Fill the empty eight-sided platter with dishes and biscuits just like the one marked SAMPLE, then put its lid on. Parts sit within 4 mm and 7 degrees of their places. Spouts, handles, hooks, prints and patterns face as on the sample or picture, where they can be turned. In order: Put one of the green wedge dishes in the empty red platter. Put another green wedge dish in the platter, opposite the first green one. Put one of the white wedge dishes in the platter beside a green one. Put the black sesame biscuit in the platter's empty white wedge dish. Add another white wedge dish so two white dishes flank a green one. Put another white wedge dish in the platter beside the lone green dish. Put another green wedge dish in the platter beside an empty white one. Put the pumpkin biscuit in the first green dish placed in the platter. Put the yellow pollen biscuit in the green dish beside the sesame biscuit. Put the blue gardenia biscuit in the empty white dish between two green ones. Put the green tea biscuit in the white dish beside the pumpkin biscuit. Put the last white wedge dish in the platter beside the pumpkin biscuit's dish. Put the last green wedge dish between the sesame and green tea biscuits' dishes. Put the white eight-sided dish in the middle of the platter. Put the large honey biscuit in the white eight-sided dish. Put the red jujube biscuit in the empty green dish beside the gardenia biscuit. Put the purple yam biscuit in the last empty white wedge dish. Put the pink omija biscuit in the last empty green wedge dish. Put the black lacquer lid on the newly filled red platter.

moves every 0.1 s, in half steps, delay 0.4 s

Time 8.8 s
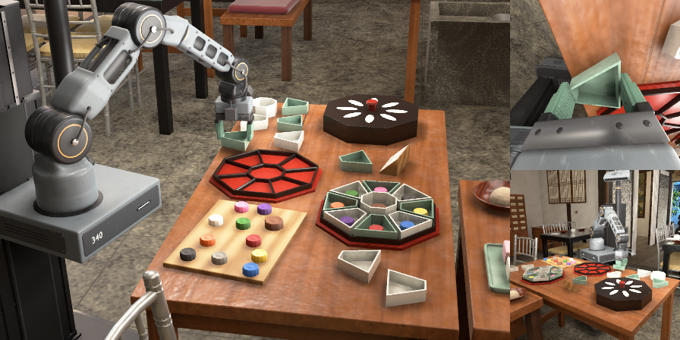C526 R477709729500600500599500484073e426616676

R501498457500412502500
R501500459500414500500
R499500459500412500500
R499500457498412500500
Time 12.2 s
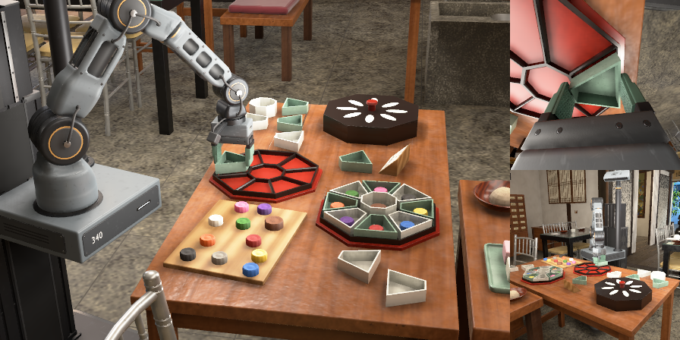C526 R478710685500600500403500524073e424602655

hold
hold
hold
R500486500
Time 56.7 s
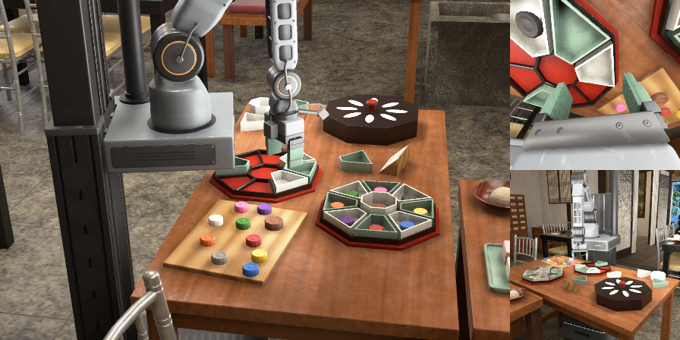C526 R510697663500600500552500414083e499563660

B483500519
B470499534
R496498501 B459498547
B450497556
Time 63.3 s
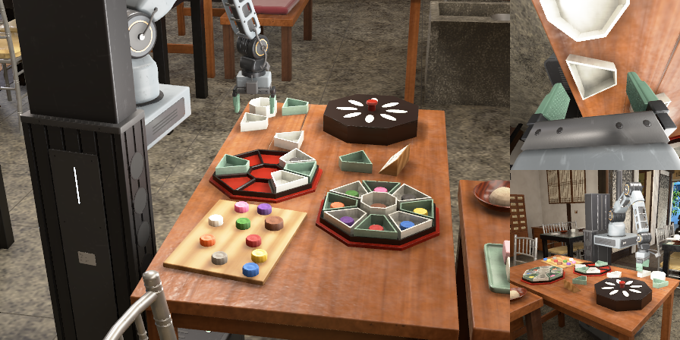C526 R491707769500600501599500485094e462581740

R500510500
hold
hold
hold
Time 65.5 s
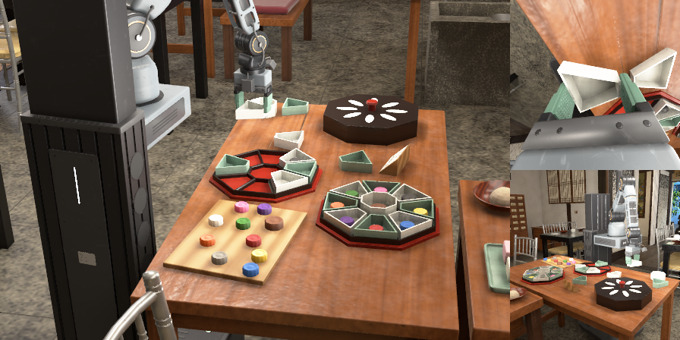C526 R490698748500600500592500461073e462571727

R495506388498542500500
R496512409498532500500
R497518441500520500500
R500522471500510500500
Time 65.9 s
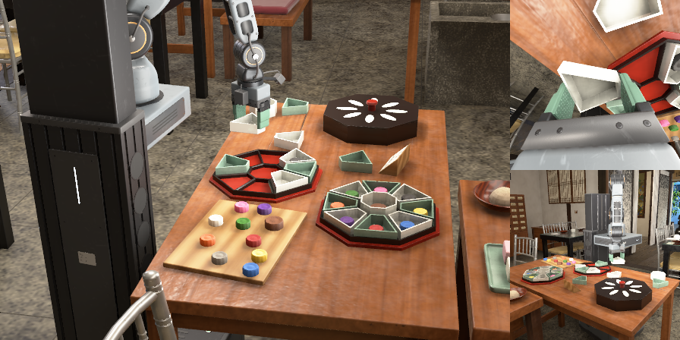C526 R489698720500600500573500431073e465567711

R502514489
hold
R500500500
hold
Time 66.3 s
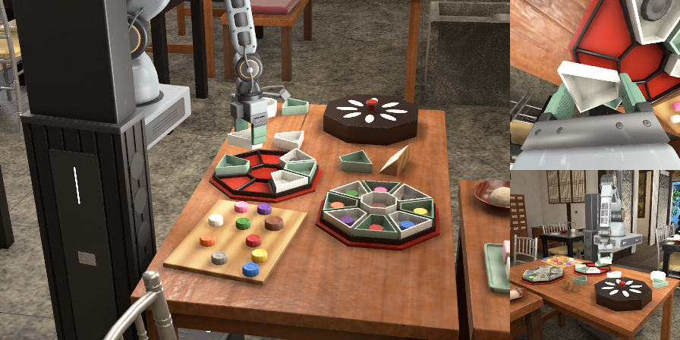C526 R488700701500600500554500416073e469567699

hold
hold
R498504498500502500500
R498508498
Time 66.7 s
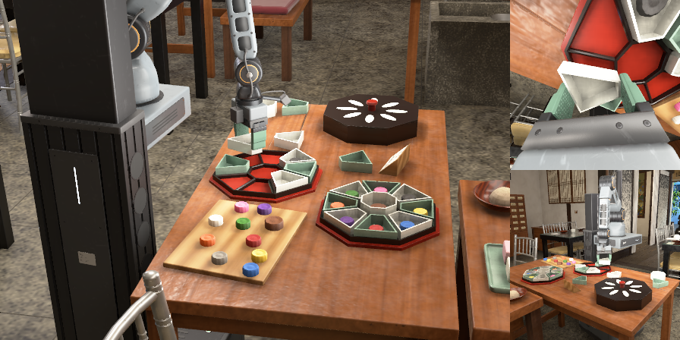C526 R488702700500600500553500415073e470569698

R498520498500502500500
R500530500
R500536500
R500536500500500500510
R500524500
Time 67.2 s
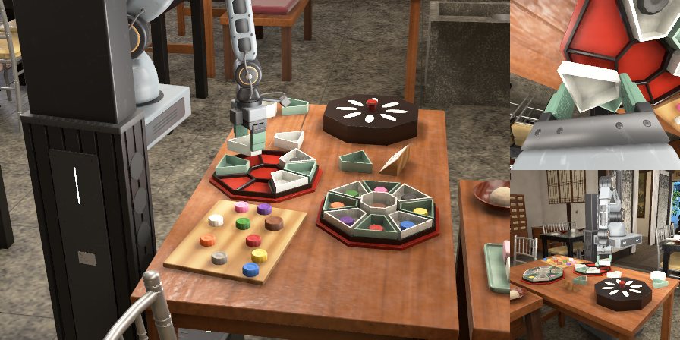C526 R488703699500600500552500414073e471570698

R500512500
hold
hold
hold
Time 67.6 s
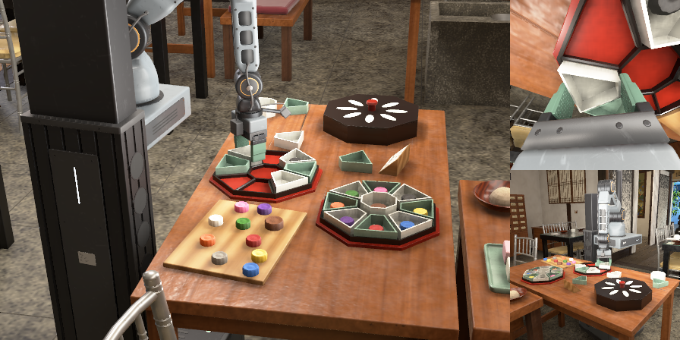C526 R488711699499600500551500414073e477576698

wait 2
R498490500
R498478502
R502456508500498498500
R506438519500496498500
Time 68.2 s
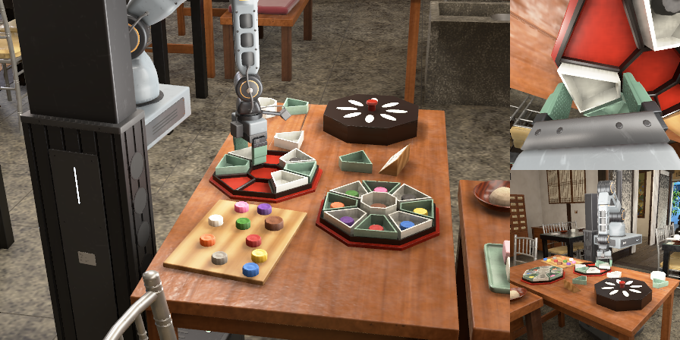C526 R488712699500600500551500414083e478577698

R517444547500490500500
R526462578500482502497
R535482603500476500500
R540494614500474500500
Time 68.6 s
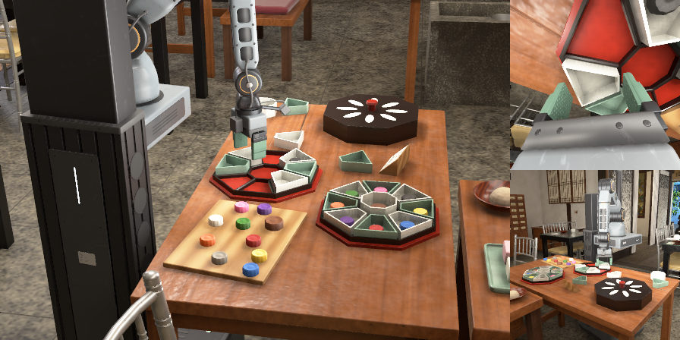C526 R488707700500600500552500414083e474573699

R542500622500472500500
R542502624502470500500
R542502624502470500500
R542500624500472500500
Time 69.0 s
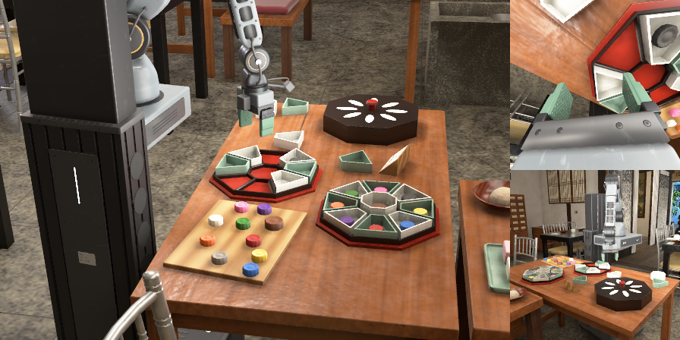C526 R493698715500600499562499421080e467567708

R542500622500472500500
R542500622502472500500
R542502624502472500500
R542502624502472500500
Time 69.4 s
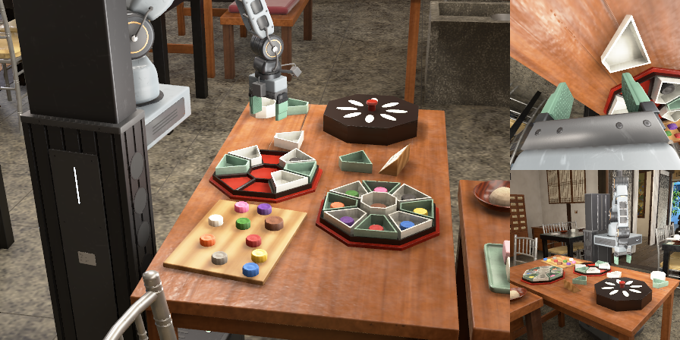C526 R502698742500600499577499437080e467573722

R542500622500472500500
R544500621500472500500
R539508610502474500500
R533514593502478500500
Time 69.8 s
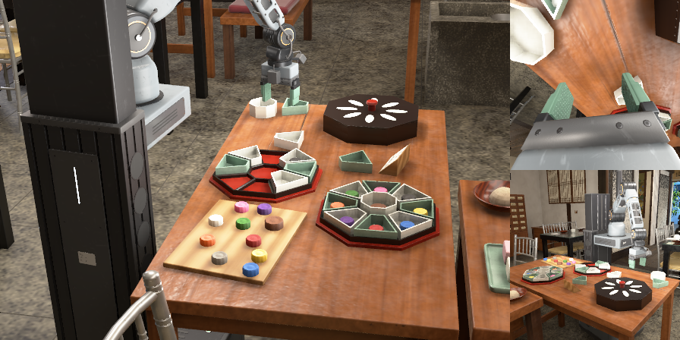C526 R511697768500600499589499454080e468582735

R523522567502484500500
R514528536502492498500
R507520513
R503508503
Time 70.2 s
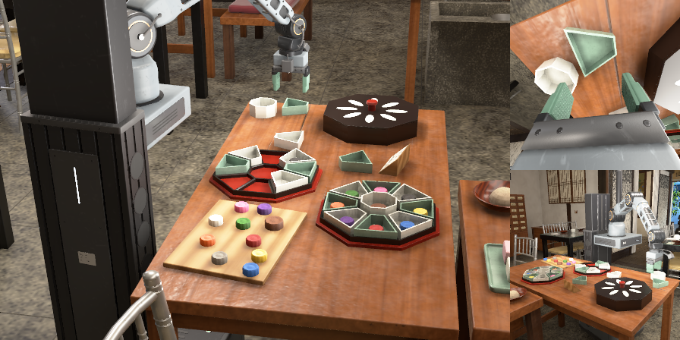C526 R519698794500600499596500473080e469599746

R502502500500500500500
hold
hold
hold
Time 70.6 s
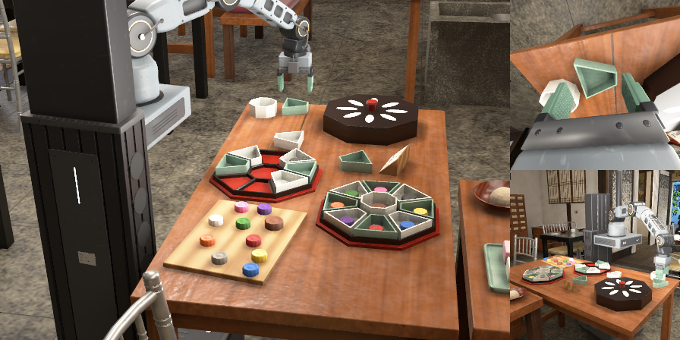C526 R522702804501600500598499481080e470612750

hold
R500502490
R500506480
R501514477
R500522482500502502500
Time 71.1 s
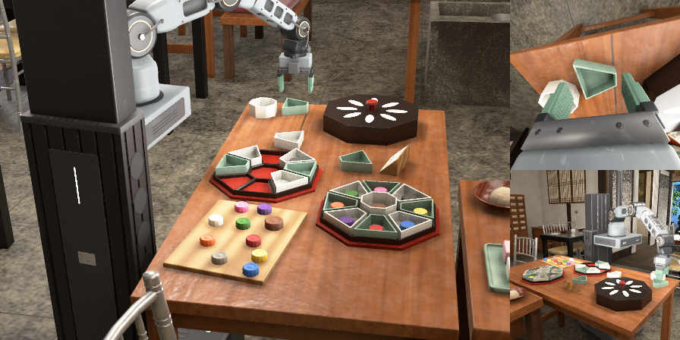C526 R522703804501600500598499481080e470613750

R500532490
R502536498
R500534500
R500528498502500500488
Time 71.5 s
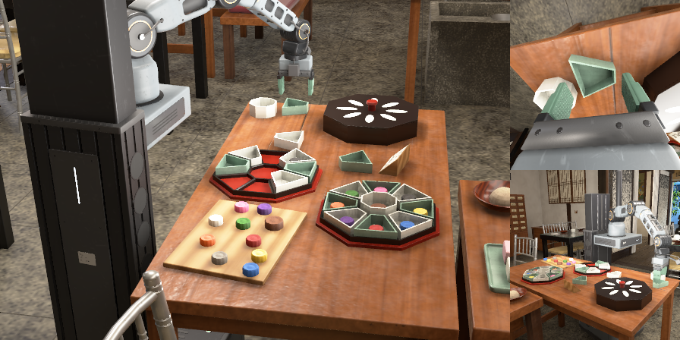C526 R522704800501600500598499481080e471611749

R500518500
R500510500
hold
hold
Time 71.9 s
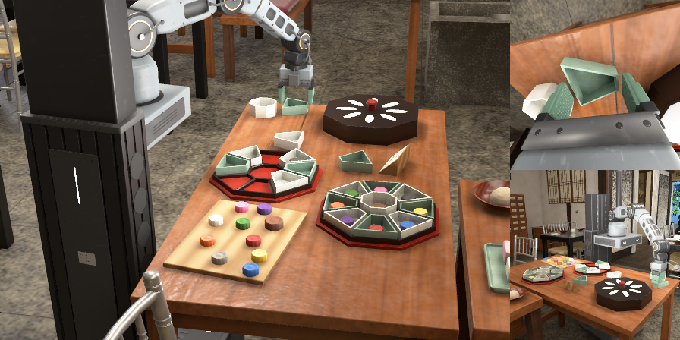C526 R522711799500600500598500480080e472616749

hold
R500500500500500500493
R500500500500500500504
hold
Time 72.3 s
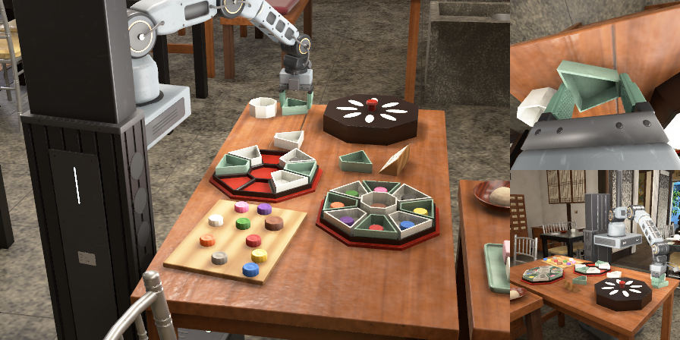C526 R522714799500600501598500480073e472618749

hold
R500492500
R500478498500498500500
R497452486500494500500
R493430469498490500500
R486430436498480500500
R479446406500470500500
R476470384500464500500
R474488375498460500500
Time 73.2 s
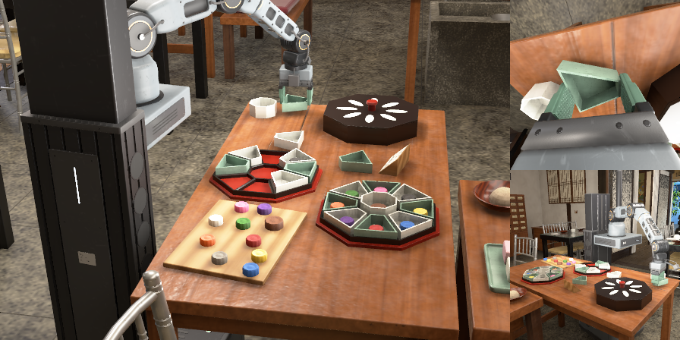C526 R522709798500600501598500482073e471612748

R472498375498460502500
R471500373498460502500
R473500373498460500500
R473500373498460500500
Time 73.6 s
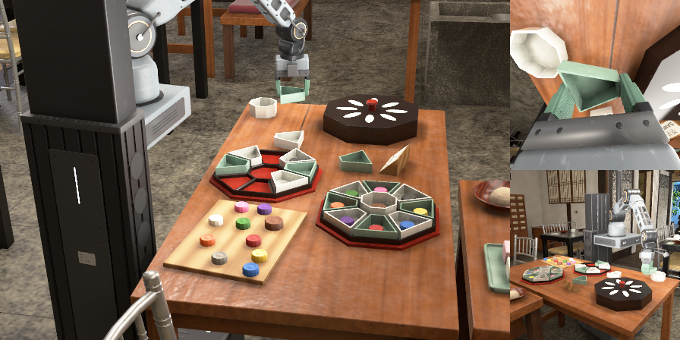C526 R518697779501600501600499502073e470590739

R474500375498460500500
R474500375498460500500
R473500373498460500500
R473500373498460500500
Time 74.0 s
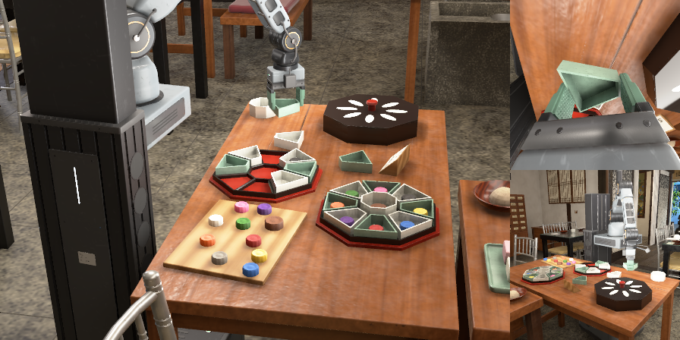C526 R513697752500600500595500532073e470578726

R473500373498460500500
R474500375498460500500
R474500375498460502500
R475500372498460500500
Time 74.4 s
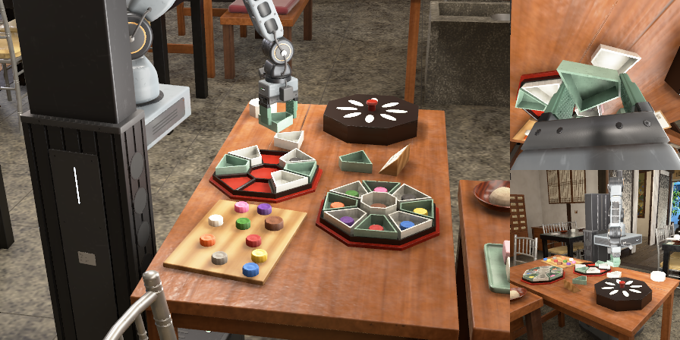C526 R507697724500600500581500559073e470571712

R473500371498460500500
R473500373498460500500
R478504384498464500500
R482512400498470500500
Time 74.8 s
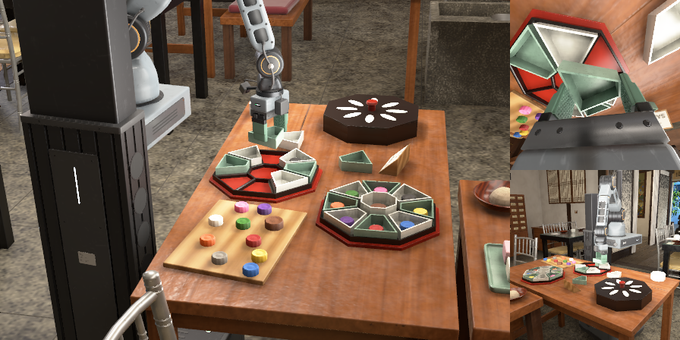C526 R501697697500600500560500580073e470568696

R489522431498480500500
R493526461500488500500
R498518484500494500500
hold
